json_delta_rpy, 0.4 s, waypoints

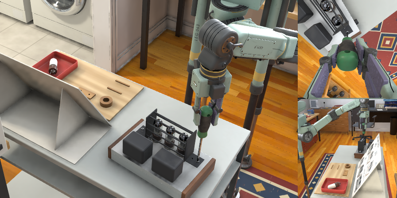R 761 122 225, 1 0 -100, -71 70 0, 31. Base. Camera 1631 356 1037, -69 -32 -65, -45 89 4

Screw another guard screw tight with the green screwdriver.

{"arm": {"position": {"x": -1.8, "y": -0.3, "z": 14.5}, "rotation": {"roll": -0.1, "pitch": 0.1, "yaw": 1.5}, "grip": 0.16}, "base": {"forward": 0.0, "left": 0.2, "turn_left": 0.0}}
